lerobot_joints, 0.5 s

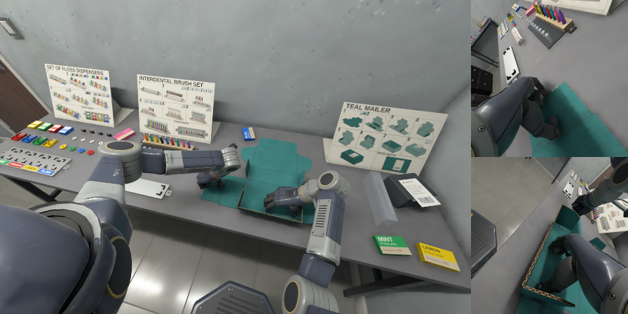R joints -36 28 43 80 20 -104 -92, 444 -49 16, 1 1 -100, -6 100 1, 80, tips 15 -2 124, 21 93 125, 5 93 124, -12 94 122, -27 93 108. L joints 35 69 -108 78 51 -93 141, 488 249 0, 0 -10 -99, -4 -99 10, 31, tips 16 -15 107, 16 -78 108, 6 -44 74, -10 -41 66, -21 -39 60. Torso joints 581. Base. Camera 105 24 661, 64 20 -74, 30 -96 0
{"right_j1.pos": -36.1, "right_j2.pos": 27.7, "right_j3.pos": 42.6, "right_j4.pos": 80.0, "right_j5.pos": 19.6, "right_j6.pos": -103.7, "right_j7.pos": -91.7, "right_grip.pos": 83, "right_thumb_x.pos": 15.3, "right_thumb_y.pos": -1.6, "right_thumb_z.pos": 124.0, "right_index_x.pos": 20.8, "right_index_y.pos": 93.5, "right_index_z.pos": 125.4, "right_middle_x.pos": 4.6, "right_middle_y.pos": 92.9, "right_middle_z.pos": 124.4, "right_ring_x.pos": -12.4, "right_ring_y.pos": 94.5, "right_ring_z.pos": 121.9, "right_little_x.pos": -27.1, "right_little_y.pos": 92.6, "right_little_z.pos": 107.9, "left_j1.pos": 34.5, "left_j2.pos": 68.7, "left_j3.pos": -107.7, "left_j4.pos": 77.6, "left_j5.pos": 51.2, "left_j6.pos": -92.9, "left_j7.pos": 140.8, "left_grip.pos": 32, "left_thumb_x.pos": 15.9, "left_thumb_y.pos": -14.9, "left_thumb_z.pos": 107.4, "left_index_x.pos": 15.8, "left_index_y.pos": -78.2, "left_index_z.pos": 108.0, "left_middle_x.pos": 6.3, "left_middle_y.pos": -43.8, "left_middle_z.pos": 73.9, "left_ring_x.pos": -9.6, "left_ring_y.pos": -40.5, "left_ring_z.pos": 65.6, "left_little_x.pos": -21.0, "left_little_y.pos": -38.6, "left_little_z.pos": 59.9, "t1.pos": 580.8, "forward.pos": 0.0, "left.pos": 0.0, "turn_left.pos": 0.0}

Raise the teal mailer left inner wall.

{"right_j1.pos": -35.9, "right_j2.pos": 27.0, "right_j3.pos": 42.7, "right_j4.pos": 78.1, "right_j5.pos": 19.1, "right_j6.pos": -102.1, "right_j7.pos": -92.6, "right_grip.pos": 81, "right_thumb_x.pos": 14.8, "right_thumb_y.pos": 1.4, "right_thumb_z.pos": 124.8, "right_index_x.pos": 20.7, "right_index_y.pos": 93.1, "right_index_z.pos": 125.6, "right_middle_x.pos": 4.2, "right_middle_y.pos": 93.1, "right_middle_z.pos": 125.4, "right_ring_x.pos": -12.5, "right_ring_y.pos": 94.3, "right_ring_z.pos": 121.9, "right_little_x.pos": -27.8, "right_little_y.pos": 94.8, "right_little_z.pos": 106.7, "left_j1.pos": 41.5, "left_j2.pos": 68.7, "left_j3.pos": -103.9, "left_j4.pos": 80.6, "left_j5.pos": 56.1, "left_j6.pos": -86.9, "left_j7.pos": 134.3, "left_grip.pos": 33, "left_thumb_x.pos": 15.5, "left_thumb_y.pos": -15.3, "left_thumb_z.pos": 107.6, "left_index_x.pos": 15.8, "left_index_y.pos": -79.3, "left_index_z.pos": 108.0, "left_middle_x.pos": 6.3, "left_middle_y.pos": -43.8, "left_middle_z.pos": 74.0, "left_ring_x.pos": -9.6, "left_ring_y.pos": -40.7, "left_ring_z.pos": 64.8, "left_little_x.pos": -20.8, "left_little_y.pos": -38.5, "left_little_z.pos": 59.9, "t1.pos": 580.7, "forward.pos": 0.0, "left.pos": 0.0, "turn_left.pos": 0.0}
